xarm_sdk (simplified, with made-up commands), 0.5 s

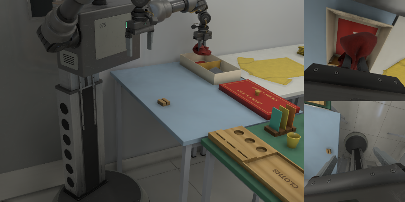R 314 -36 380, 0 0 -100, 0 -100 0, 110. L 53 861 116, 0 0 -100, 41 91 0, 16. Base. Camera 1227 -1082 822, -57 70 -43, 77 64 3
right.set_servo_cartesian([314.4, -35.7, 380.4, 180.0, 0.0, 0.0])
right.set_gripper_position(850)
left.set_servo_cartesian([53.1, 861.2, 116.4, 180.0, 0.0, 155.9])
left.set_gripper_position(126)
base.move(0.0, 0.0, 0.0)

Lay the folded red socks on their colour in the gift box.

right.set_servo_cartesian([314.5, -35.9, 380.4, 180.0, 0.0, 0.0])
left.set_servo_cartesian([53.6, 859.9, 76.1, 180.0, 0.0, 156.2])
left.set_gripper_position(63)
